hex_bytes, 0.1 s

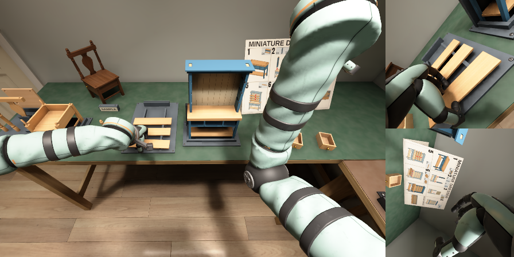R 296 164 323, 89 45 9, -13 7 99, 37, tips 13 5 94, 13 73 96, 5 36 62. L -178 501 360, -1 100 0, -4 0 -100, 20, tips 13 -16 91, 14 -60 91, 5 -36 62. Base. Camera 521, 0 75 66, 100 0 0

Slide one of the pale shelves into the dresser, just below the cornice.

80080080080080080089B8008008008008008008008008008027FF7A1800800800F0280080080080080080080D8007F0800800800
